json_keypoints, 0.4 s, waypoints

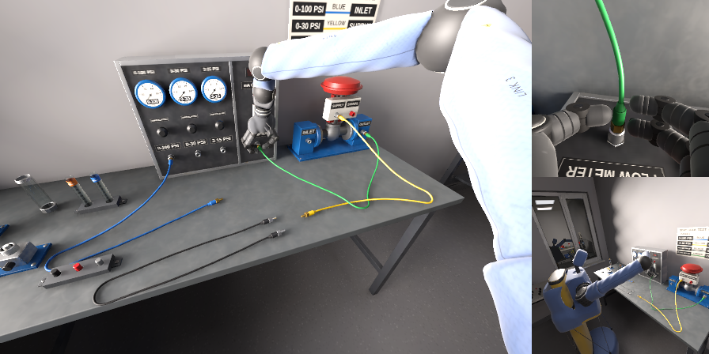R 927 -21 98, 24 7 -97, -33 95 -2, 18, tips 0 -21 159, 15 19 159, -15 19 160. Base. Head -3 36. Camera 145 -8 522, 80 -4 -59, -5 -100 0
{"arm": {"points": [898.0, -28.9, 213.9, 933.0, -38.7, 97.9, 920.7, -2.9, 97.4], "thumb": [0.0, -21.2, 158.7], "index": [15.2, 19.4, 159.3], "middle": [-15.2, 19.0, 160.0]}, "base": [0.0, 0.0, 0.000], "head": [-0.050, 0.629]}

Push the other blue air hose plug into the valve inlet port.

{"arm": {"points": [894.4, -29.6, 217.2, 931.0, -43.7, 101.4, 915.7, 0.7, 100.7], "thumb": [0.0, -26.0, 158.3], "index": [15.2, 24.4, 160.2], "middle": [-15.2, 24.4, 160.3]}, "base": [0.1, 0.0, 0.000], "head": [-0.048, 0.629]}
